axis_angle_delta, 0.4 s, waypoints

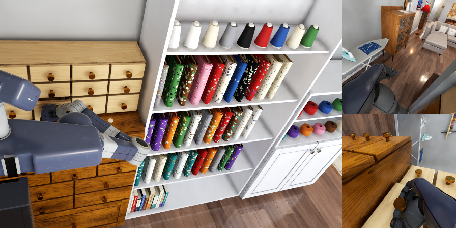R 501 -165 1143, 75 -13 -65, -1 98 -21, 13, tips 17 26 107, 18 64 108, 6 44 68, -10 40 61, -21 40 55. L 382 384 1473, 45 -52 -73, -68 -72 9, 96, tips 15 12 123, 21 -106 124, 4 -106 125, -13 -107 122, -28 -104 102. Camera -612 -112 2270, 63 -38 -68, -32 -92 21

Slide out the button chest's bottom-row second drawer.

right position: -6.0 -0.1 0.0; rotation: -0.83 0.56 -0.09 0.2; gripper: 0.0; thumb: 0.0 0.3 -0.2; index: 0.1 -0.9 -0.3; middle: 0.0 0.0 -0.5; ring: 0.0 0.1 -0.4; little: 0.0 0.1 -0.3
left position: -0.1 0.0 0.0
